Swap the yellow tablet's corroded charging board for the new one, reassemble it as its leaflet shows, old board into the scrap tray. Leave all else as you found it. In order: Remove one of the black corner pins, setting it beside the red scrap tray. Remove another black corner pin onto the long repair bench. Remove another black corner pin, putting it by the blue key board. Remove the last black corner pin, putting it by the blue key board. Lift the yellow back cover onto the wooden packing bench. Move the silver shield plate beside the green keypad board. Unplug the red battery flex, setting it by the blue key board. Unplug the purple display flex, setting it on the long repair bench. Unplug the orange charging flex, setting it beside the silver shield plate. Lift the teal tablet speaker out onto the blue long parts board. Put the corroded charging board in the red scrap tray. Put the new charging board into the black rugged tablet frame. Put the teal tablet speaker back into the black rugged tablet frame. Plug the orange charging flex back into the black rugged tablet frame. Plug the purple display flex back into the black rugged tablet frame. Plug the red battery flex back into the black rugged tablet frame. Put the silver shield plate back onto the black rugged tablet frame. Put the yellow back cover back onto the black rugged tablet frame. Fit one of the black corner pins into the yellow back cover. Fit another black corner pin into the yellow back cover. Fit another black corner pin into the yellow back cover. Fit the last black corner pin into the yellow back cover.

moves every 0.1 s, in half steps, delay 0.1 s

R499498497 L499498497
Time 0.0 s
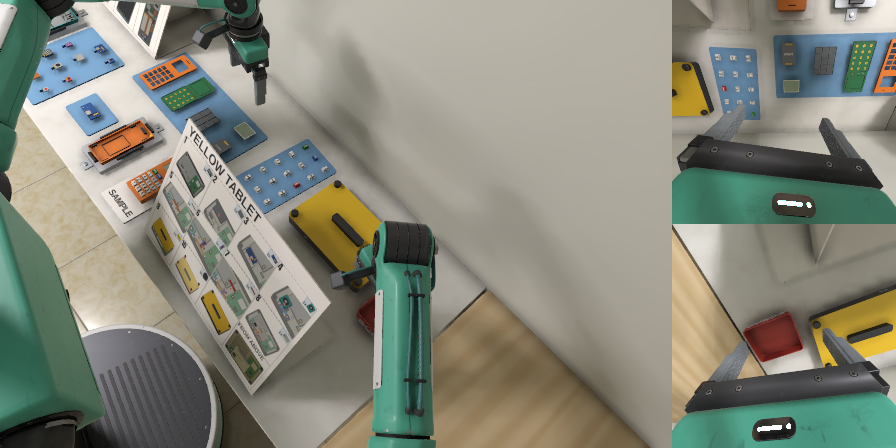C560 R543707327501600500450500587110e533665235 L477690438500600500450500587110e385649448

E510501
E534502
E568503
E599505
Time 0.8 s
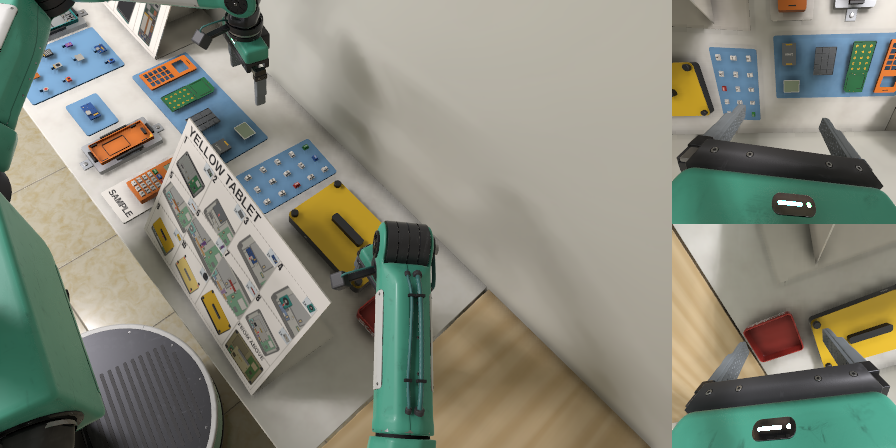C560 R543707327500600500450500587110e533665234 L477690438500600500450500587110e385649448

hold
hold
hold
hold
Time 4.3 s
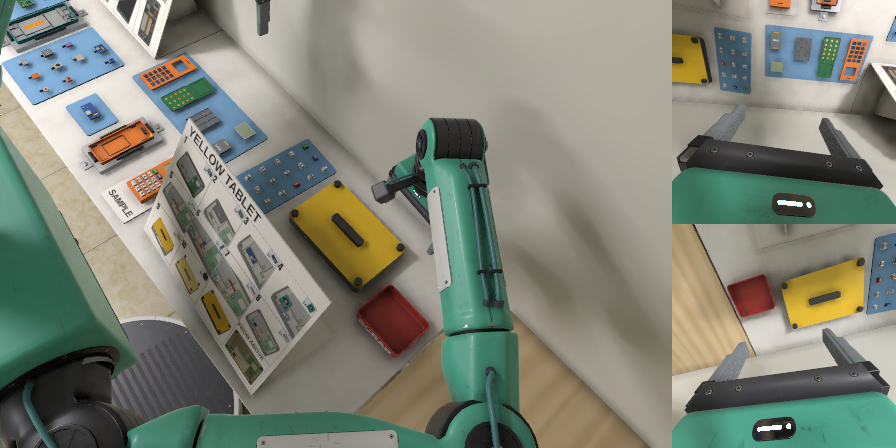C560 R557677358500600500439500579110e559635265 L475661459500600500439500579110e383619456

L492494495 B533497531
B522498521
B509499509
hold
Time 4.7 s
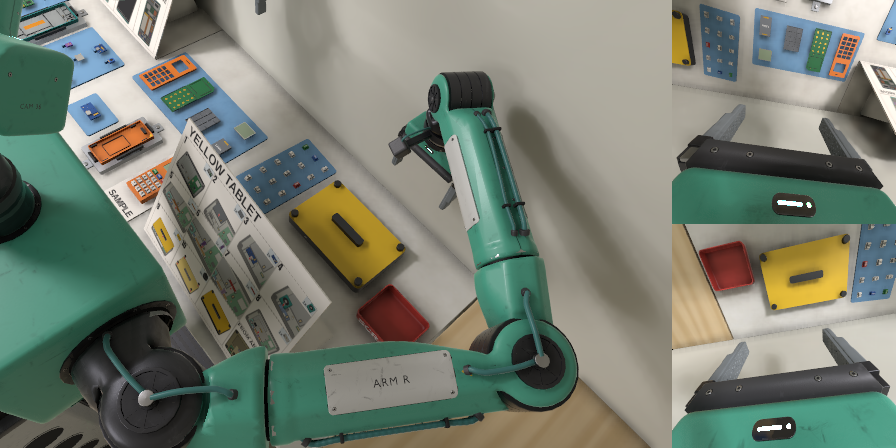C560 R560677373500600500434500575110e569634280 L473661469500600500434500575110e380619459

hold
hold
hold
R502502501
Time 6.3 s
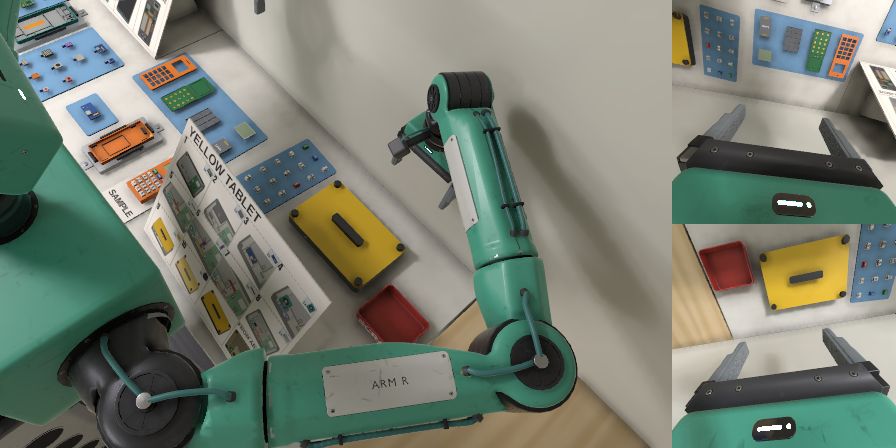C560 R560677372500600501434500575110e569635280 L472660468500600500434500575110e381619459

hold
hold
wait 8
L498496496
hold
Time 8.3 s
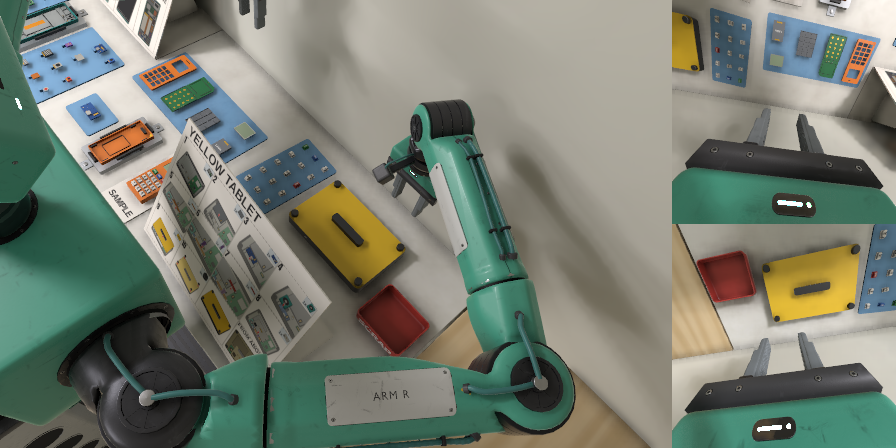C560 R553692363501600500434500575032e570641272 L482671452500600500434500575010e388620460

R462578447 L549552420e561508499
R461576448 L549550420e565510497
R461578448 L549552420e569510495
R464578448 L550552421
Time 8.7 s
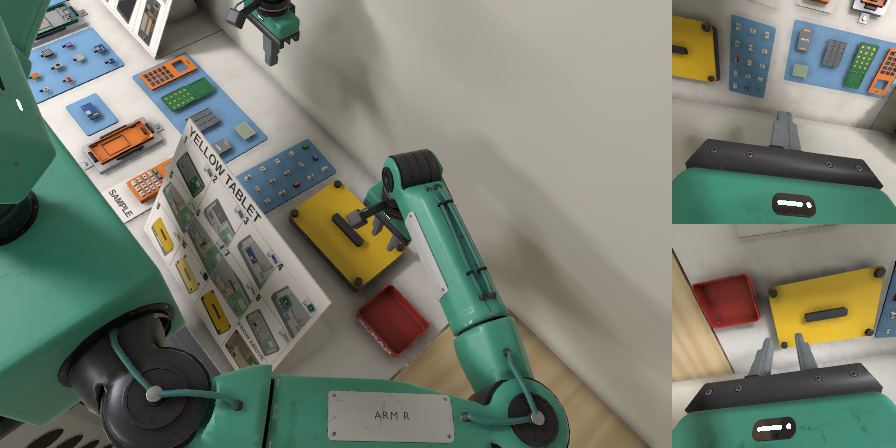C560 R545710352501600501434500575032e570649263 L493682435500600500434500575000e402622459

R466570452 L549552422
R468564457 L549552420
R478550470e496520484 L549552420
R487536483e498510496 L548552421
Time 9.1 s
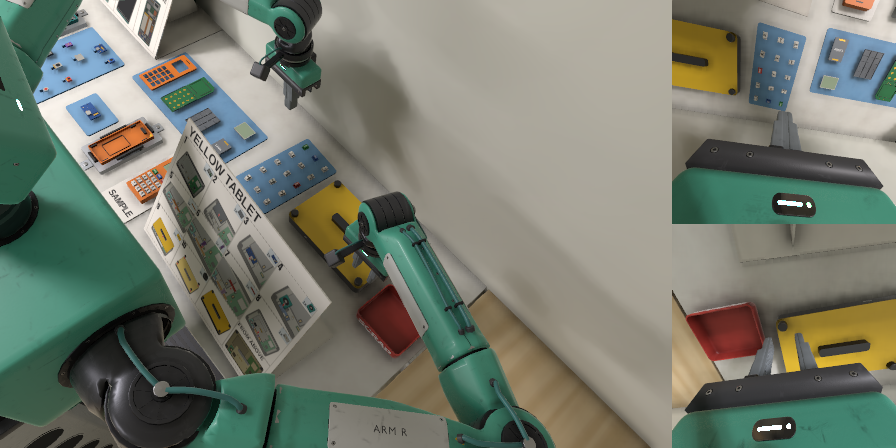C560 R540722345501600500434500575032e569655257 L503693420499600500434499575000e418626456

R492518493 L546552423e579520473
R497506498 L548552421e579526470
L549550422e579530466
L548552421e580532460
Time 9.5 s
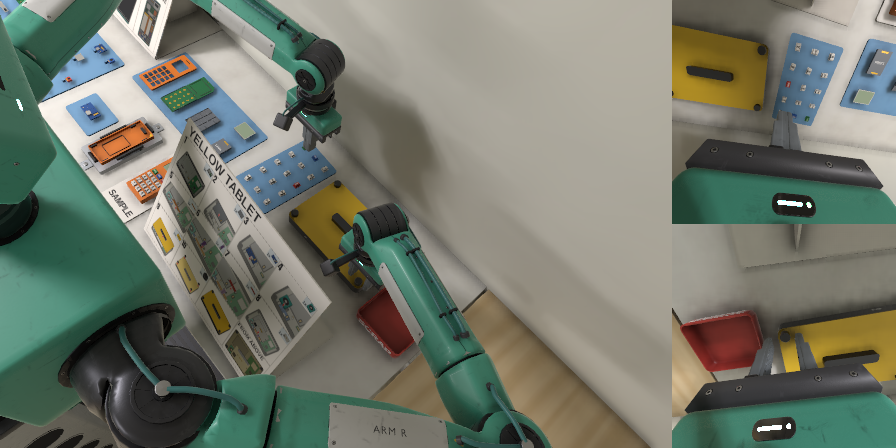C560 R540724344500600500434500575032e569656256 L515706401499600500434499575000e436631449

L548552421e579528454
L546550423
L543548428
L539544435
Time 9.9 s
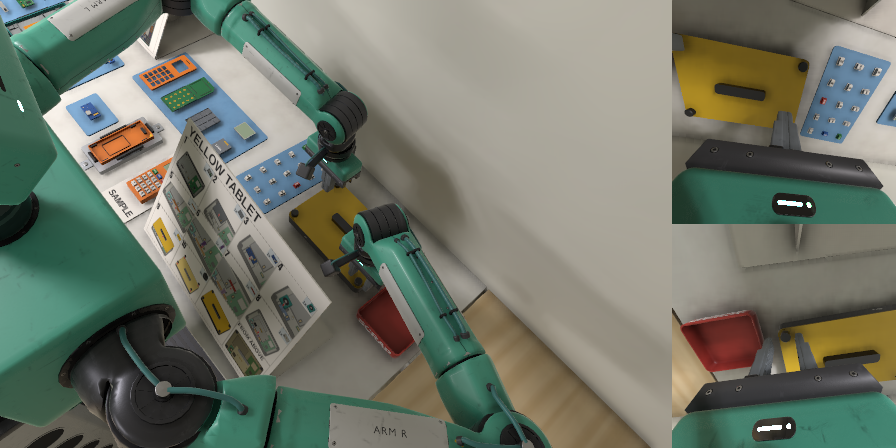C560 R540724344500600500434500575032e569656256 L524716387499600500434499575000e452638439

L528538454
L515530472
L506516487
hold
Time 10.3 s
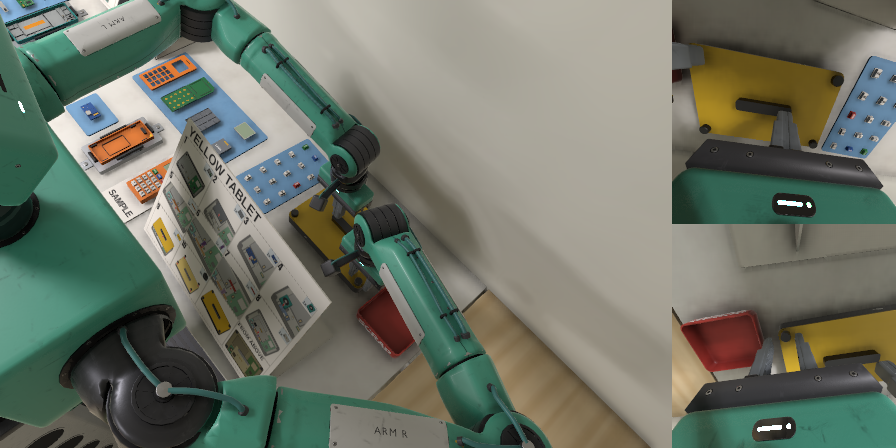C560 R540724344500600500434500575032e569656256 L529722380500600500434499575000e458643434

hold
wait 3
R496496500 L496498502
L495498504
hold
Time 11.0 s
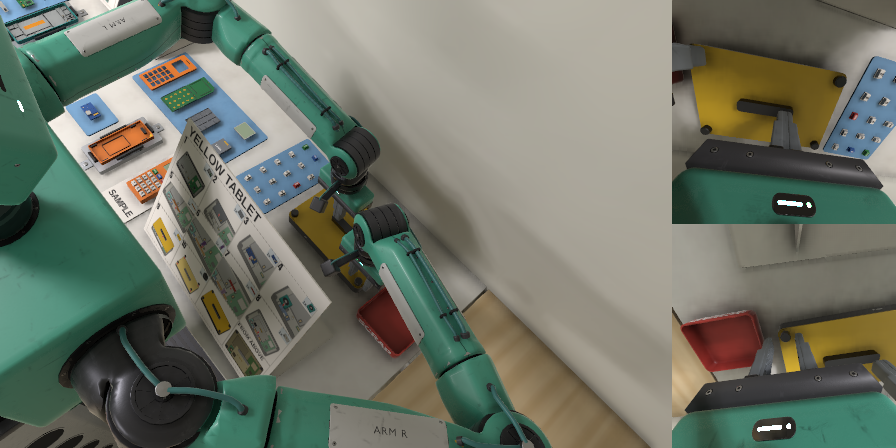C560 R539724344500600500434500575032e569656256 L529722380500600500434500575000e458643434

R497498501
hold
R497498501
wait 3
L499510502
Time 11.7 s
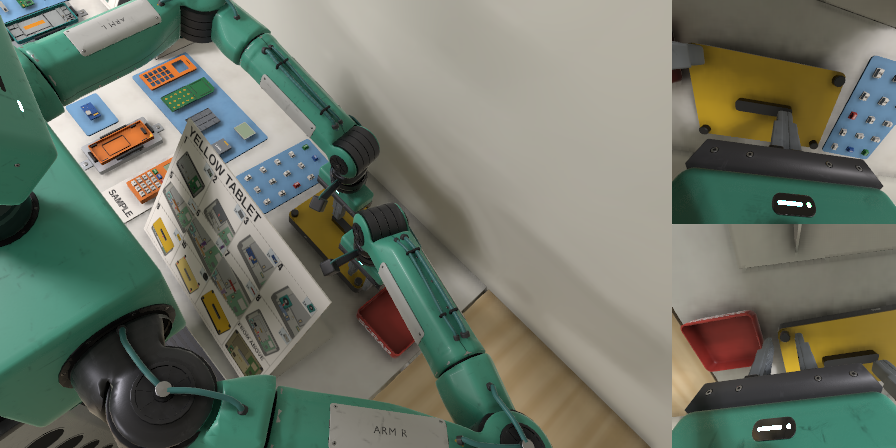C560 R539724344500600500434500575032e569656257 L529723380500600500434500575000e457643434

L498520503
L498520503
L499514502e501506498
Le505500496
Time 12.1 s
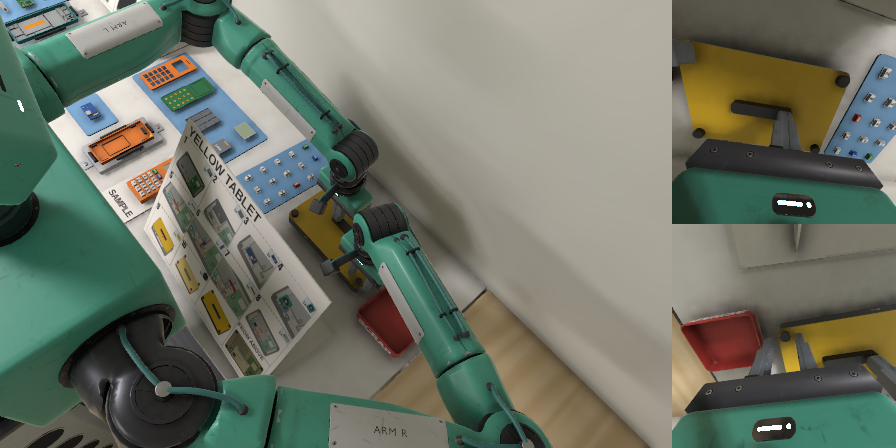C560 R539724344500600500434500575032e569656257 L529727381500600500434500575000e458645434

hold
L497500501
L497500501
hold
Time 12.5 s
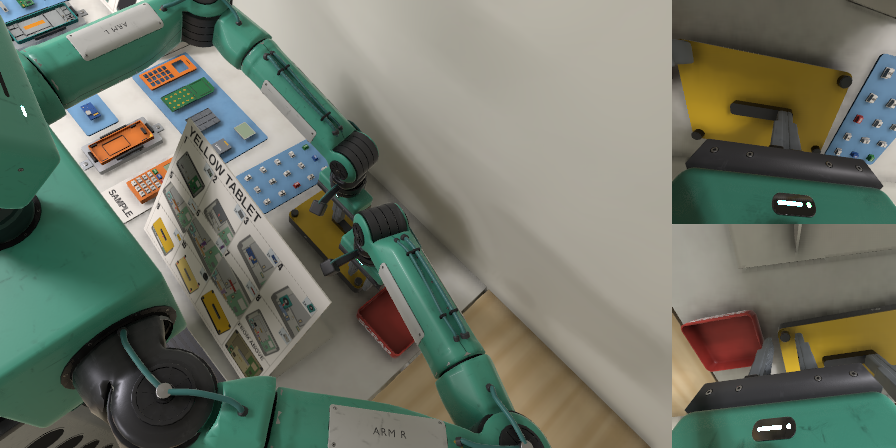C560 R539724344500600500434500575032e569656256 L529727381500600500434500575000e458644433

hold
L497502501
L497508501
L497510501
L497512501
L497514501
hold
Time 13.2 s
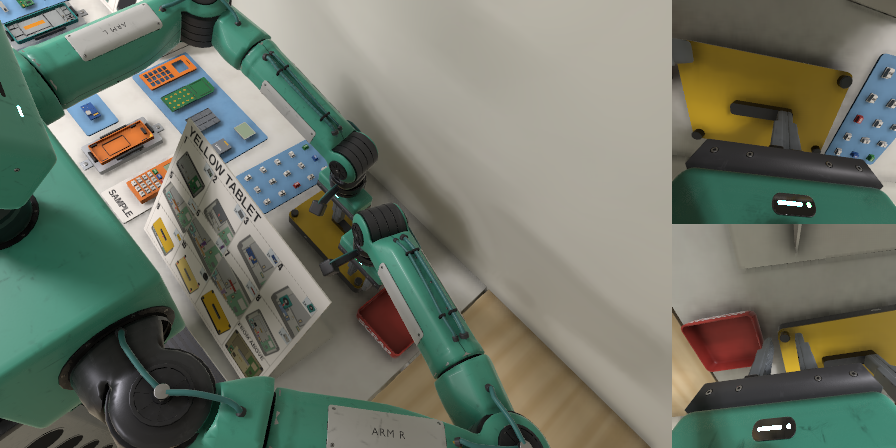C560 R539724344500600500434500575032e569656257 L529727381500600500434500575000e458645433

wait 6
R498510503499500502500
R498520503
R496520502
R497512501
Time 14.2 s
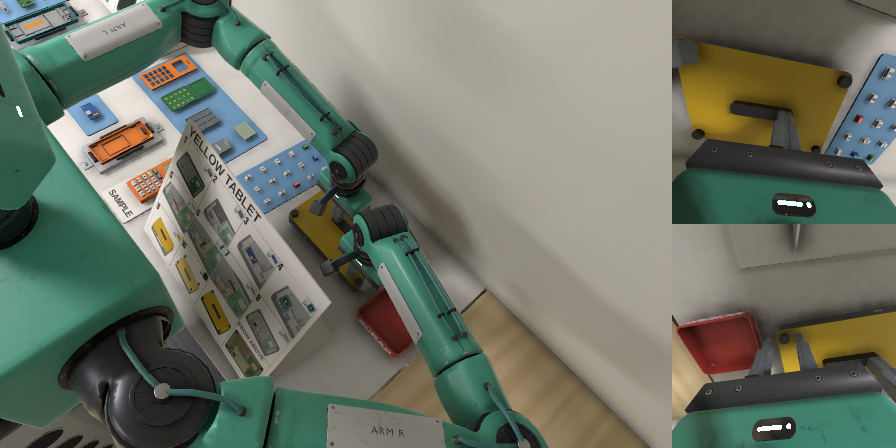C560 R539727344500600500434500575032e569658257 L529727381500600500434500575000e458645433

R500506500
hold
hold
R497498501500500500468
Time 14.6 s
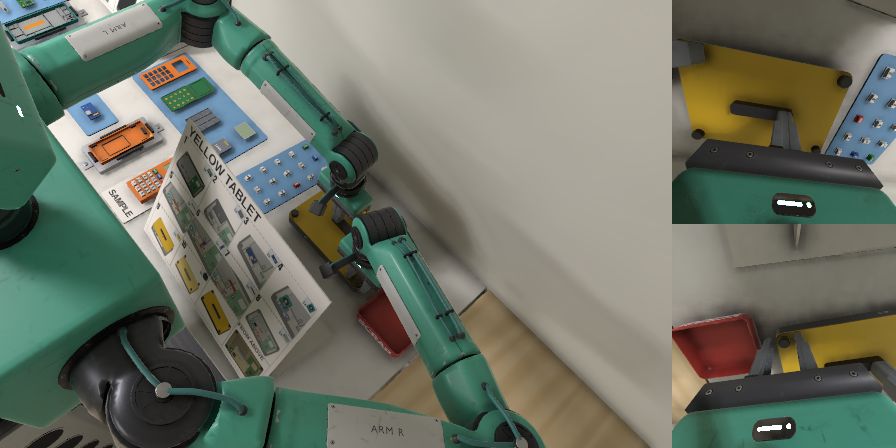C560 R539728344500600500434500575032e568659257 L529727381500600500434500575000e458645433

hold
hold
hold
hold
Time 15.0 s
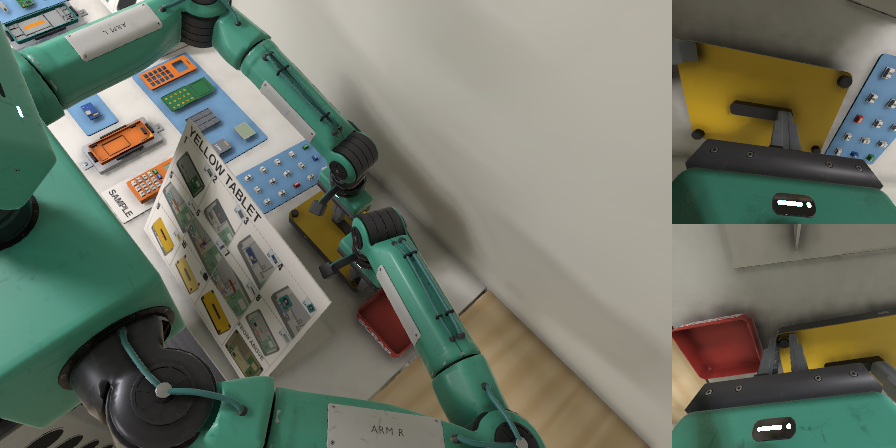C560 R539728344500600500434500575016e568659257 L529727381500600500434500575000e458645433

hold
R499494502
R499488502
R499480502
R499474502
R499480502
hold
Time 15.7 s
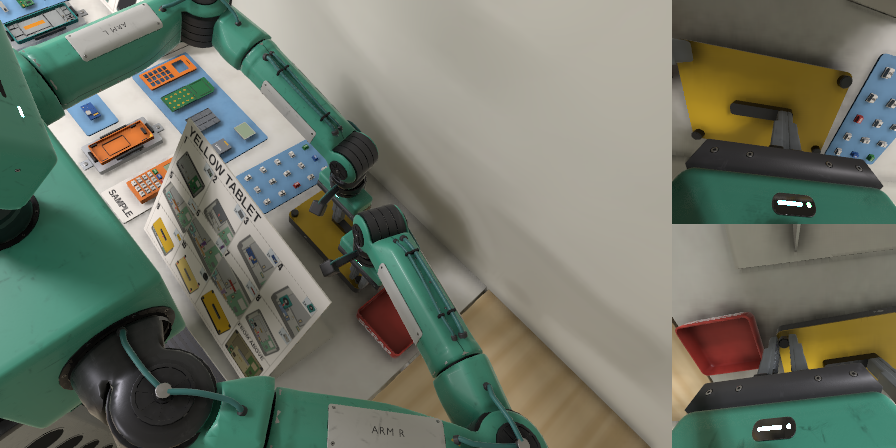C560 R539725344500600500434500575016e569657257 L529727381500600500434500575000e458645433

hold
hold
hold
R499484502
R505470503
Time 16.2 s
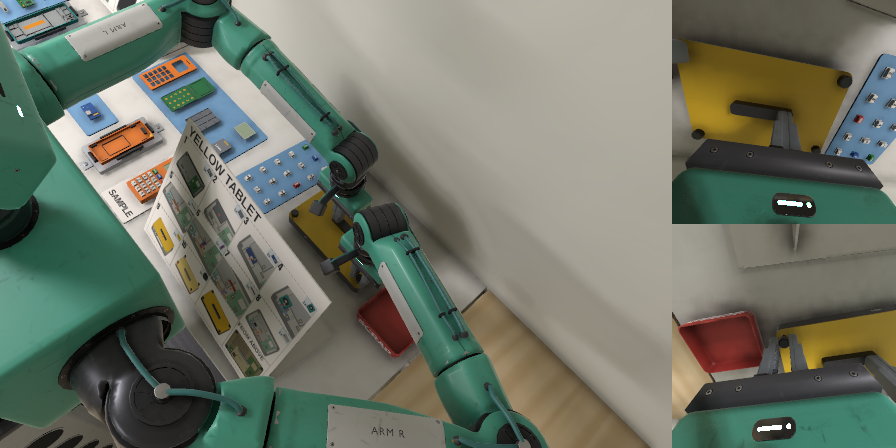C560 R539722345500600500434500575016e569657257 L529727381500600500434500575000e458645433

R532472505
R562486509
R583494513
R591500513e501490503
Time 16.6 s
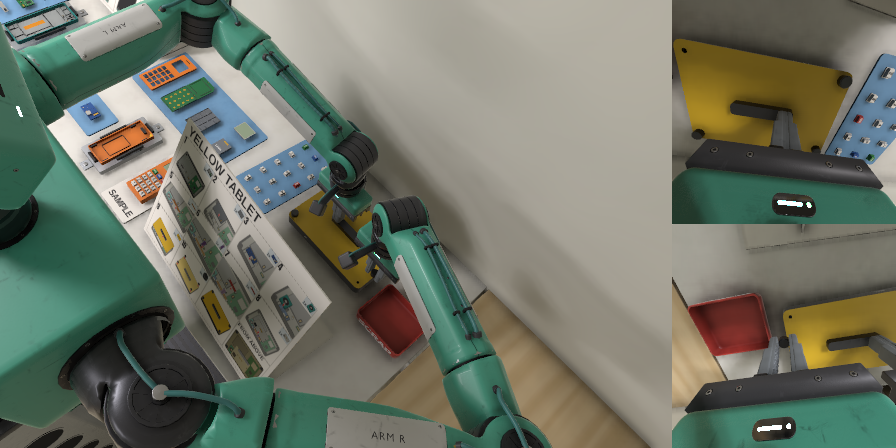C560 R554720347499600500434499575016e569655255 L529727381500600500434500575000e458645433

R583508513
R568520511
R541536506
R517550503
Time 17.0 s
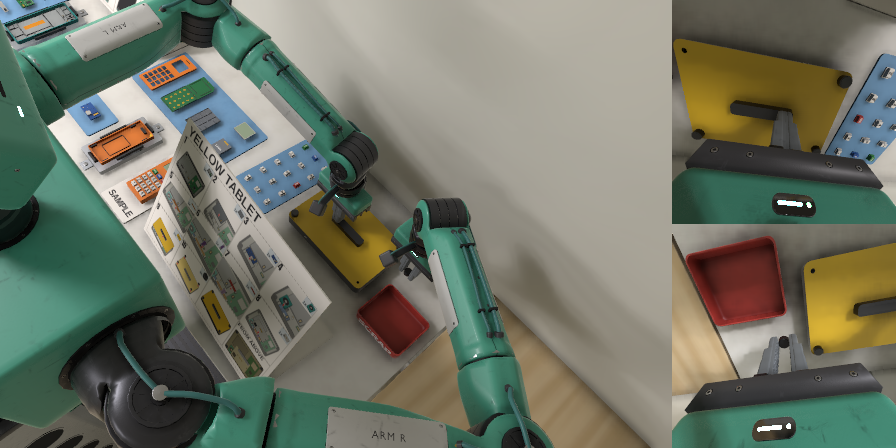C560 R566724348499600500434499575016e569655256 L529727381500600500434500575000e458645433

R502546501
R497534501
R497522501
R497514501
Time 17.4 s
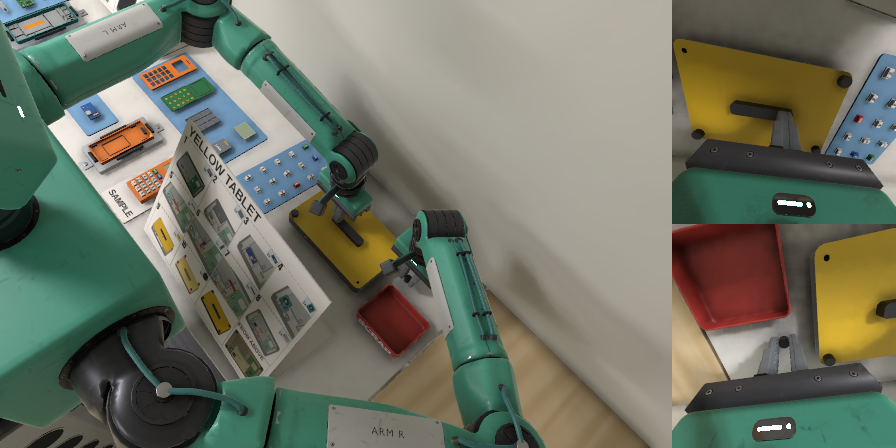C560 R566732348500600500434500575016e568659257 L529727381500600500434500575000e458645433

hold
R498504499
hold
hold
R499500502
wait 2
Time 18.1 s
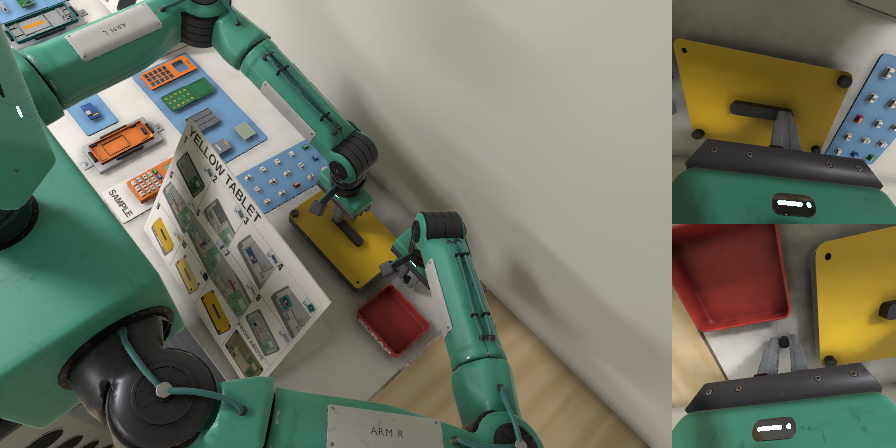C560 R566732349500600500434500575016e568659257 L529727381500600500434500575000e458645433

hold
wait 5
R499498502500500500516
hold
hold
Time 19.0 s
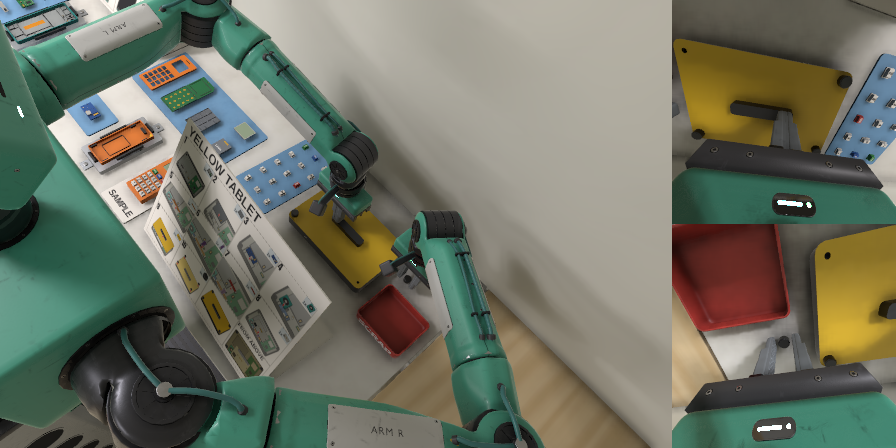C560 R566732349500600500434500575032e568659257 L529727381500600500434500575000e458645433

hold
R498492499
R498478499
R497462510
R493450531
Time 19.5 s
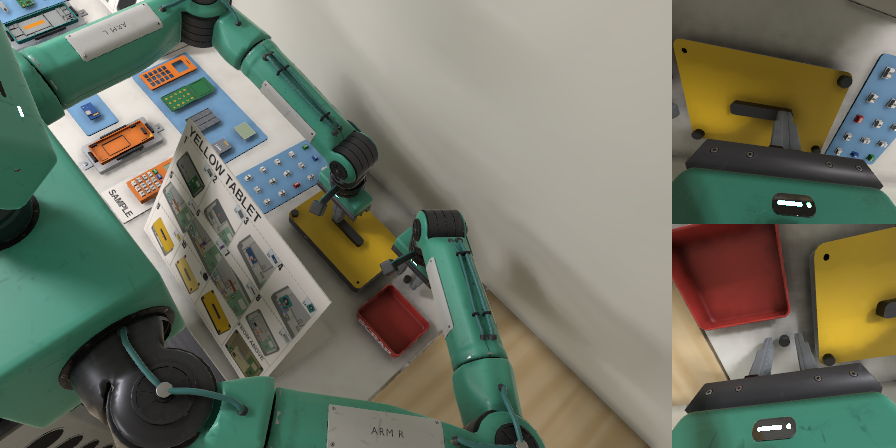C560 R566730349500600500434500575032e569658257 L529727381500600500434500575000e458645433

R486454555
R481476570
R483496567
R489508549
